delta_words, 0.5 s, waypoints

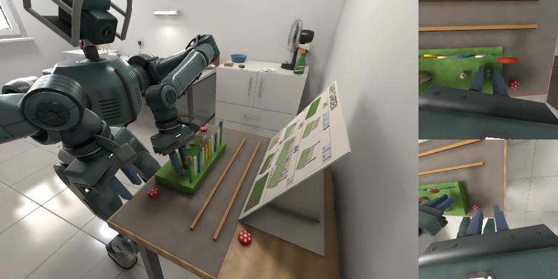R -162 300 286, 20 96 18, -28 24 -93, 25. L -77 375 433, 20 97 -16, -65 1 -76, 19. Base. Camera 432, 0 54 84, 100 0 0

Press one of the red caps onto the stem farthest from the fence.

R right 2 down 35 away 47 tipnear 7 ccw 18 tipleft 3 open 18 L right 23 up 38 away 50 tipaway 0 open 7 B500500500
